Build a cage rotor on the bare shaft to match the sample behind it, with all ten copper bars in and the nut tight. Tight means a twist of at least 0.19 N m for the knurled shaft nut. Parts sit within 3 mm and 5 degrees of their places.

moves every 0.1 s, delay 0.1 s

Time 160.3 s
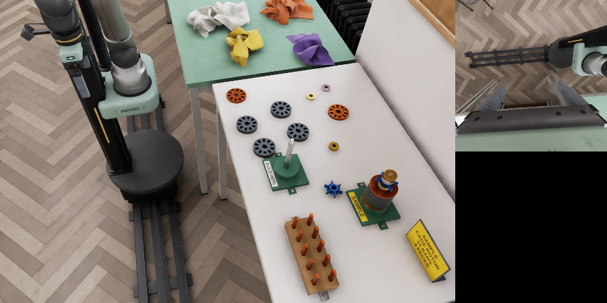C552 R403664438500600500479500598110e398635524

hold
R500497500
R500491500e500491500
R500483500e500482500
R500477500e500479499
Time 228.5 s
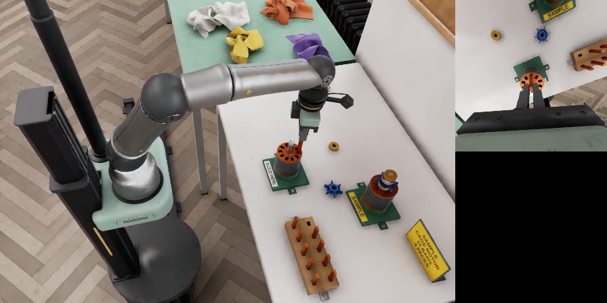C552 R549699418500600500489500401007e466628385

R500504500
R500503500
R500502500
hold
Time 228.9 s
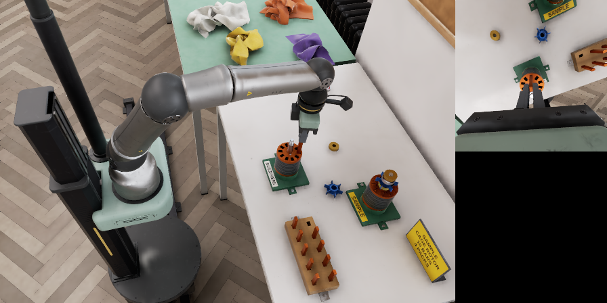C552 R550700418500600500489500401007e466628385

hold
hold
R500507500
R500514500
R500518500
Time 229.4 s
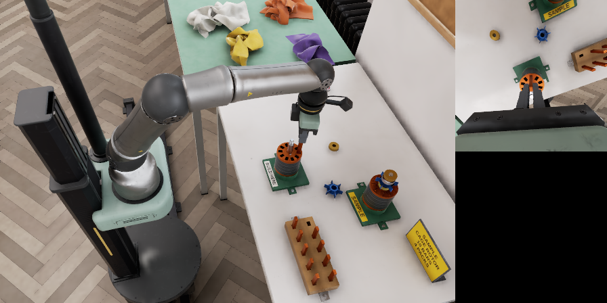C552 R550703418500600500489500401007e467629385

R500518500
R500519500
R500519500
R500516500
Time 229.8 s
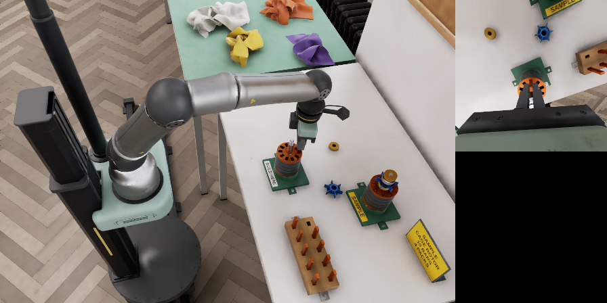C552 R550711418500600500489500401007e469631383

R499513500
R499508500
R500503500500500500515
hold
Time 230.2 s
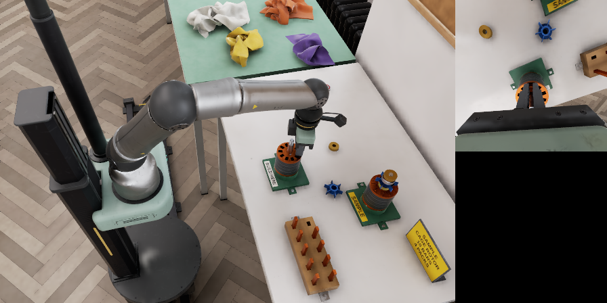C552 R550716418500600500489500401008e470631383

hold
hold
hold
hold
R500496500
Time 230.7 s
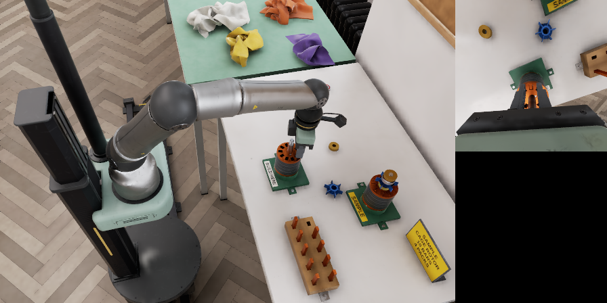C552 R550716418500600500489500401022e470631383

R500491500
R499485497500502500500
R499482491500506500500
R497487478500515500500
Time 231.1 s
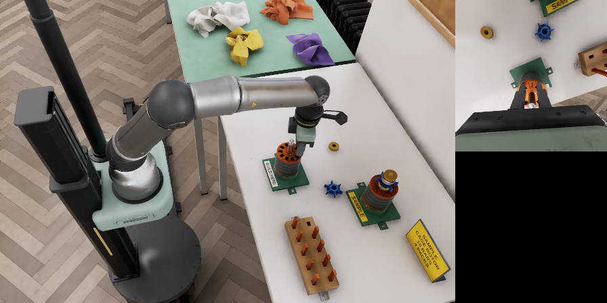C552 R549711417500600500487500401022e467630384

R496495465500525500500
R495498454500533500500
R494500447500538500500e484495493
R493500443500540500500
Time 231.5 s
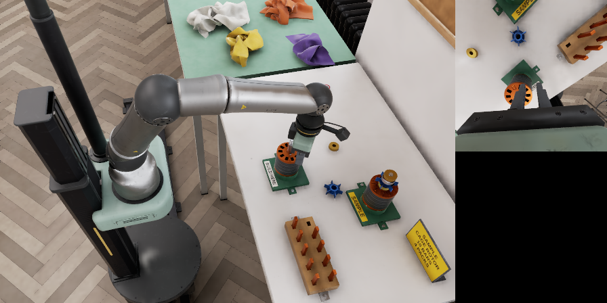C552 R547708400500600500448500415022e460627382

R493501443500540500500
R493505448500537500500
R494512453500533500500
R496523464500526500500
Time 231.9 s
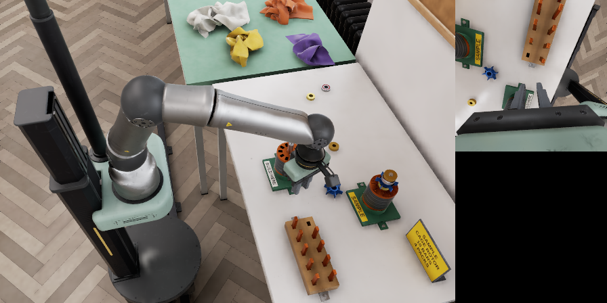C552 R544710376500600500409500458022e457626379

R497529476500517500500
R498524488499508501500
R499514496
R500506500500500500500
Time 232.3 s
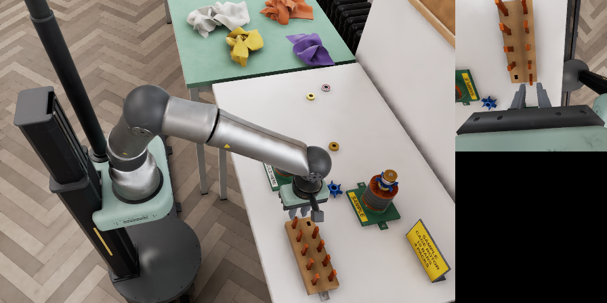C552 R543720367499600500402499479022e459629376

R500502500
hold
hold
hold
R500502501
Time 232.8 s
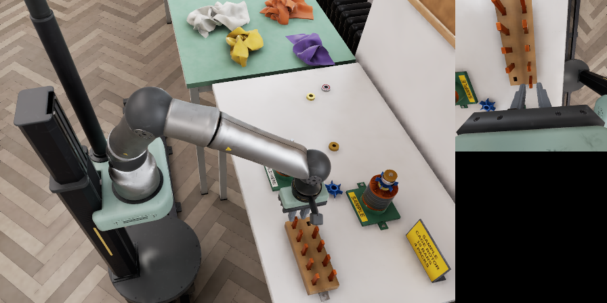C552 R543721367500600500402500479022e459629376

R501506501
R501509500
R500510500
hold
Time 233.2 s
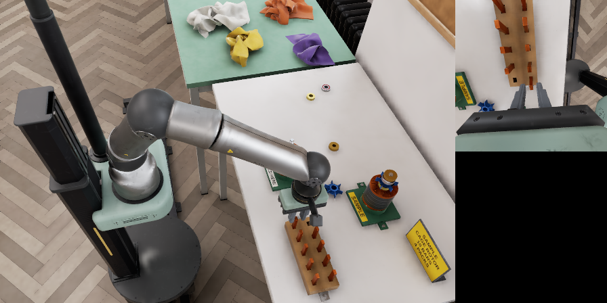C552 R543725368500600500402500479022e461630375

R500502500
hold
R500500500500500500478
hold
hold
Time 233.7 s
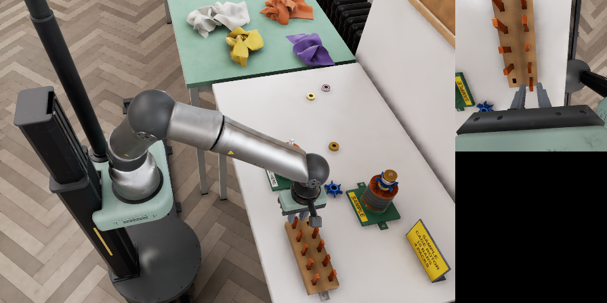C552 R543725368500600500402500479020e461630375

hold
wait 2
R500496500
R500490500
R500477500
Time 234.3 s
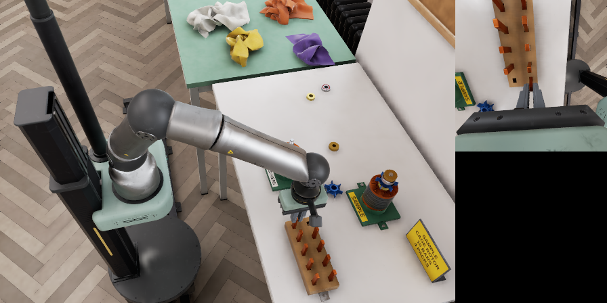C552 R543723368500600500402500479007e460629376

R500465502
R501458510500496500500
R502456520500492500500
R503456536500487500500e493491515
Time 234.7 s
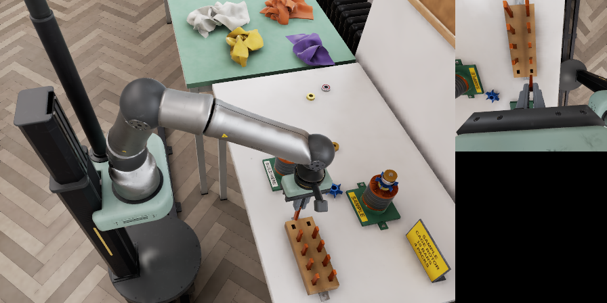C552 R543706372500600500404500473007e456625381

R504458549500481500500
R505470556500479500500
R506482557500478500500
R505492552500480500500
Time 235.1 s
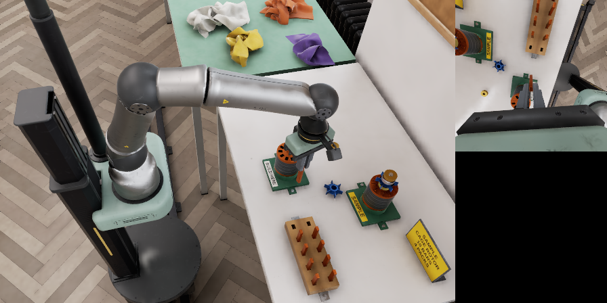C552 R545693392500600500414500449007e455623387

R504498546500483500500
R503502537501486500500
R503505527501489500500
R502509516500493500500
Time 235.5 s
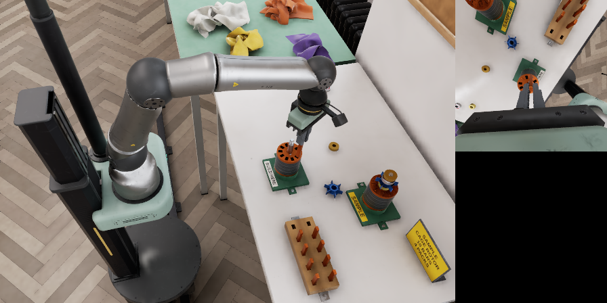C552 R547692411500600500429500429007e459623391

R501511509500497500500
R500509504
R500505501
R500503500
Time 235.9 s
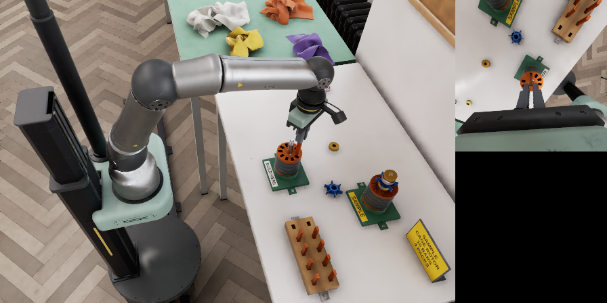C552 R548697414500600500433500426007e461624391

R500503499
hold
hold
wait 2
R500502500500499500500
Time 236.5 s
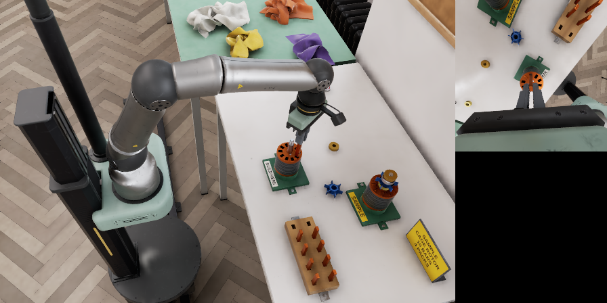C552 R548697414500600500433500426007e461624391

R501504500
R501504500
R500504500
R500504500
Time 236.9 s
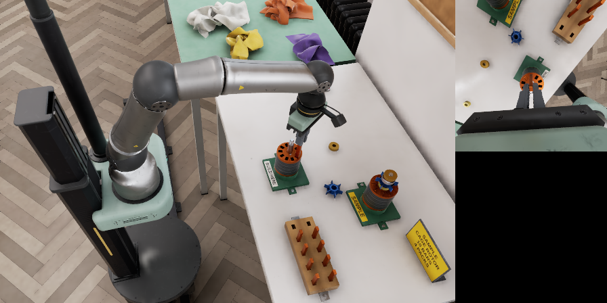C552 R548699414500600500433500426007e462625390

R500504500
R500503500
hold
hold
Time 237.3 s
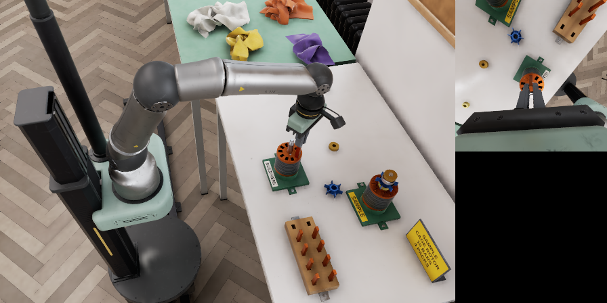C552 R548701414500600500433500426007e462625390

hold
R500506500
R500513500e504504495
R500518500e505504494
R500519500
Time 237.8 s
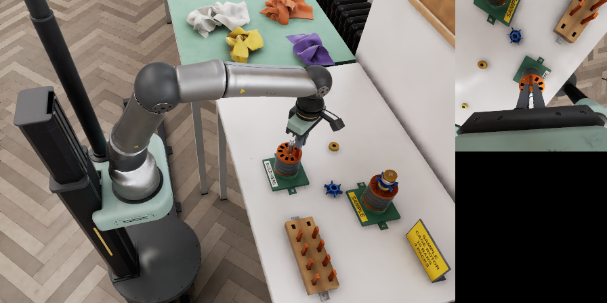C552 R548704414500600500433500426007e463626388

R500519500
R500519500
R500516500
R500513500
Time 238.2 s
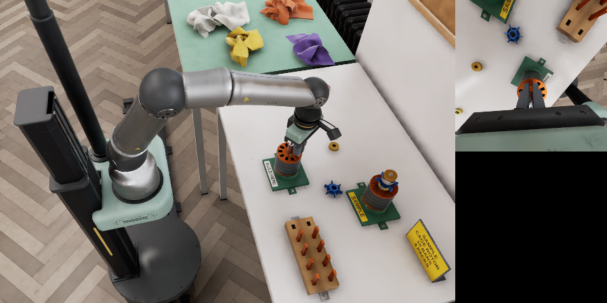C552 R548713414500600500433500426007e466627387

R500508500
R500503500500500500515
hold
R500500500
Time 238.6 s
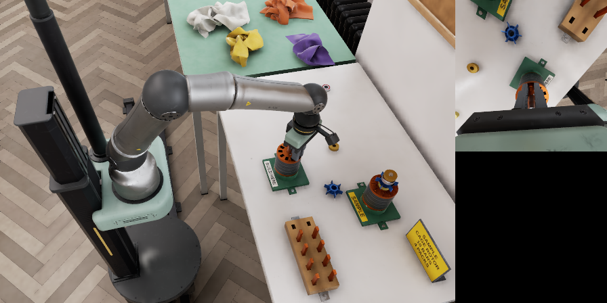C552 R548716414500600500433500426022e467628387

hold
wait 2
R500496500
R500491499
R500485496500501500500
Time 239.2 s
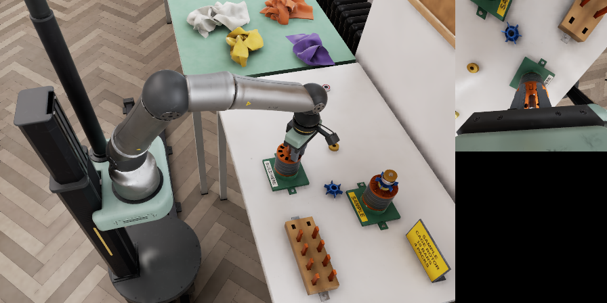C552 R548715414500600500433500426022e466627387

R502482491500503500500
R504487478500508500500
R506495463500513500500
R508499450500516500500
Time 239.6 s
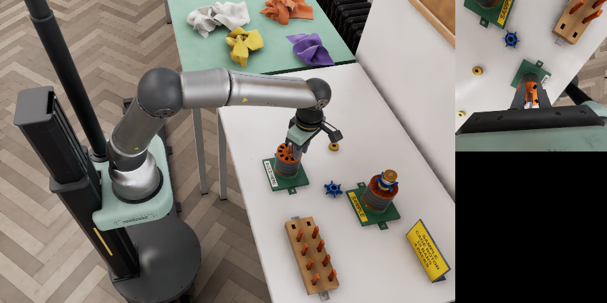C552 R549709407500600500427500432022e464627386

R509500443500519500500
R510500439500520500500
R510501439500520500500e506512479
R509506443499519500500
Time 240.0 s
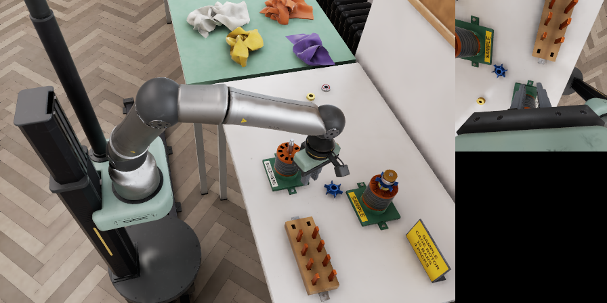C552 R553708382500600500411500455022e465630378

R508513449499517500500
R506523463500513500500
R504529476500508500500
R502523488499504500500
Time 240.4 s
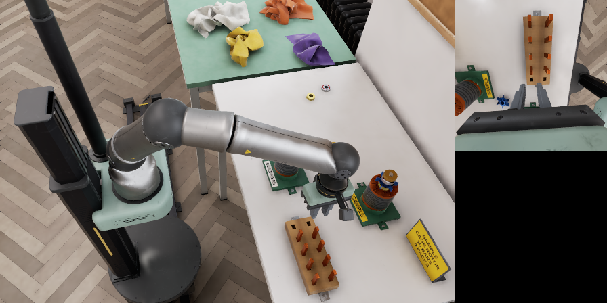C552 R556716362500600501403500477022e469636371

R501514496
R500506500
R500502500
hold
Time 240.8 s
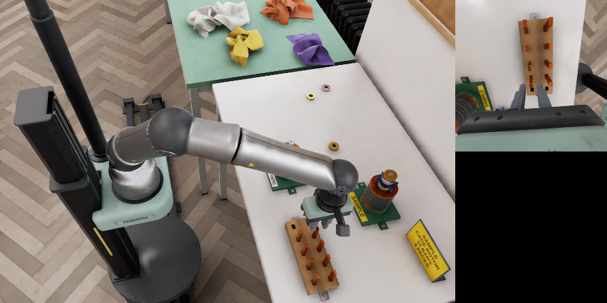C552 R556721360500600500402500479022e470637371

hold
R500503500
R500506500
R500509500
R500509500
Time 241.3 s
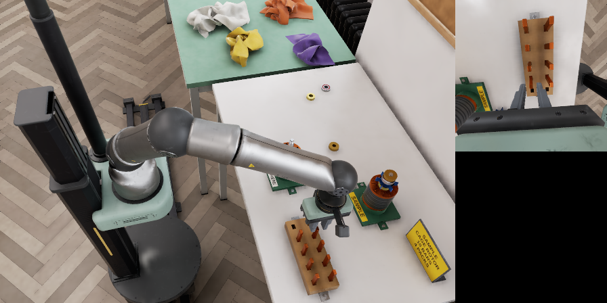C552 R556723360500600500402500479022e470638370

R500506500
hold
hold
R500500500500500500478
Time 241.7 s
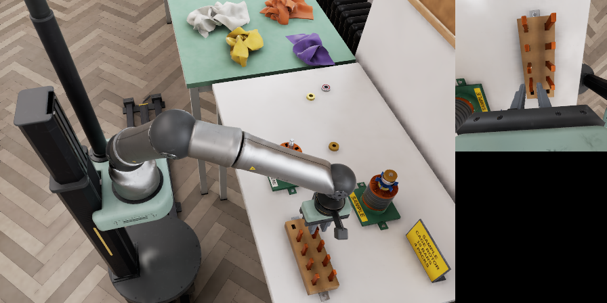C552 R556725360500600500402500479022e471638370

hold
hold
hold
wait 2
R500495500
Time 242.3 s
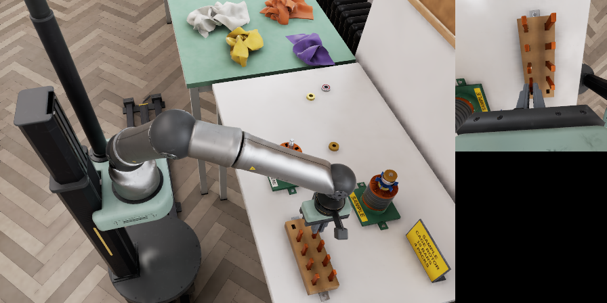C552 R556725360500600500402500479007e471638370

R500488501
R500475501
R499463503
R497455512
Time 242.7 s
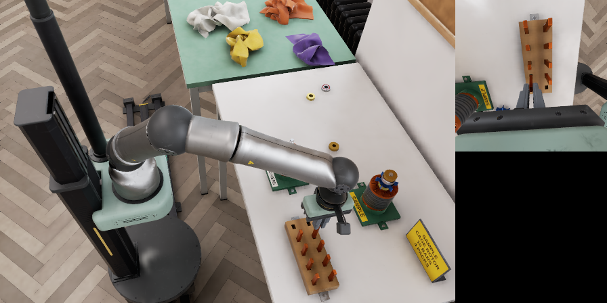C552 R556717360500600500402500479007e469637371

R494453525
R491454542
R488460553e484481525
R486473559
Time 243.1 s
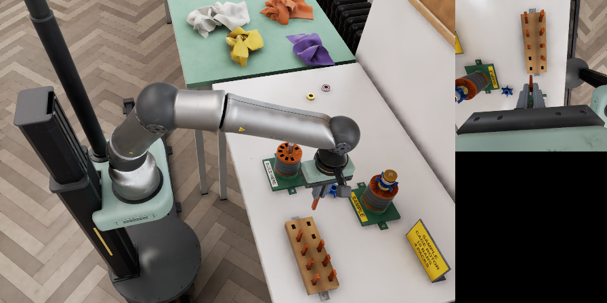C552 R552695378500600499402500479007e462627382

R485486560
R486495557
R488499550
R491502539
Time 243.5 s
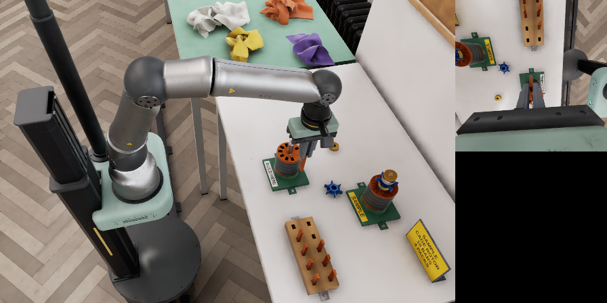C552 R546692402500600499402500479007e457622393

R493504530
R496508519
R498511511
R499509504
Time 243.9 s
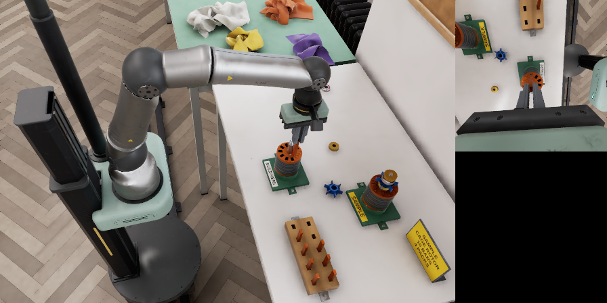C552 R544695412500600500402500479007e457621396

R499505501
R500504500
R500503500
R500502500
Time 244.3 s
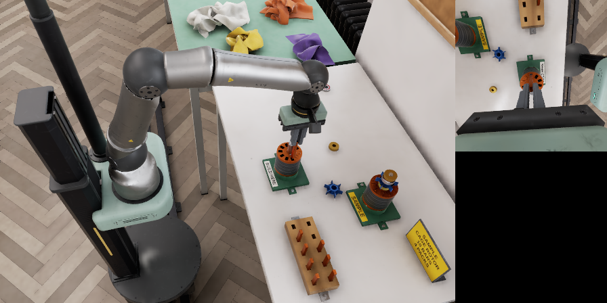C552 R544697412500600500402500479007e457621396

hold
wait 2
R500500500
R500502500
R500504499
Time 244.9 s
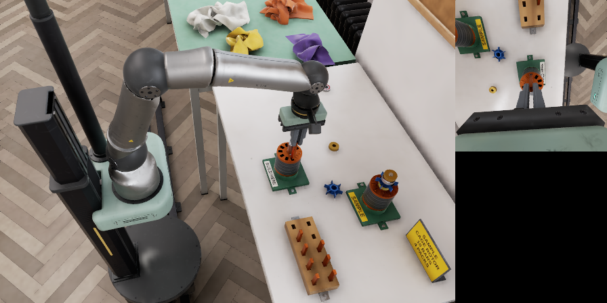C552 R544698412500600500402500479007e457621396

R500504499
R500504500
R500504500
R500504500
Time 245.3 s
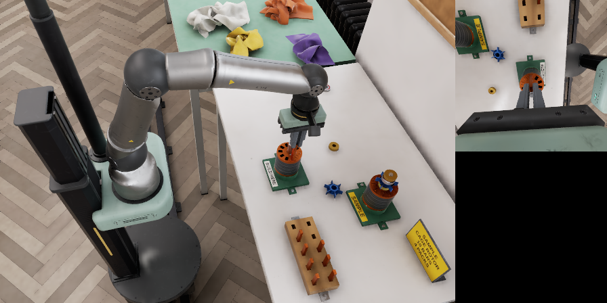C552 R544700412500600500402500479007e457621395

hold
hold
hold
R500506500
R500514500
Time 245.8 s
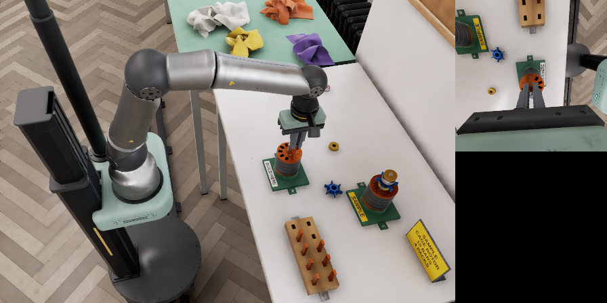C552 R544701412500600500402500479007e458622395

R500518500
R500519500
R500519500e506504493
R500519500
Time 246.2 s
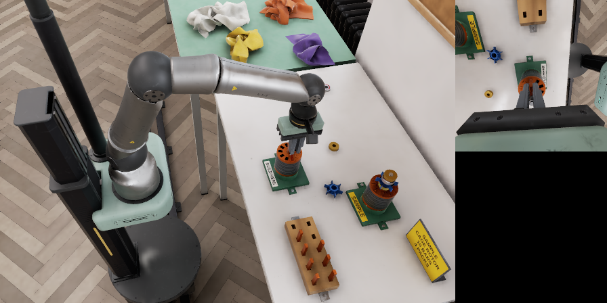C552 R544708412500600500402500479007e459622394

R500517500
R500513500
R500507500
R500503500500500500515
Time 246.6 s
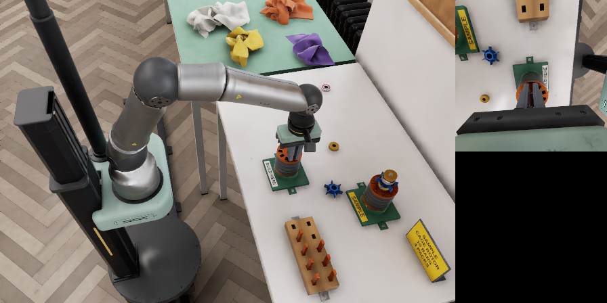C552 R544715412500600500402500479007e462624392

hold
hold
hold
hold
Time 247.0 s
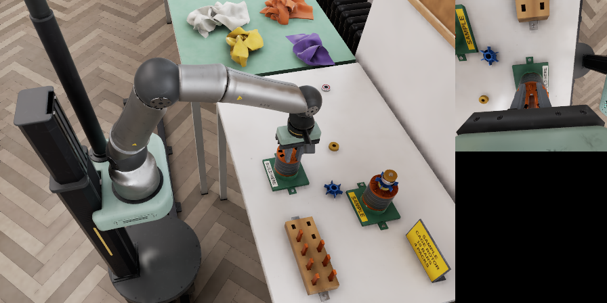C552 R544716412500600500402500479022e462624392

hold
R500496500
R500491499
R500485497
R500482491
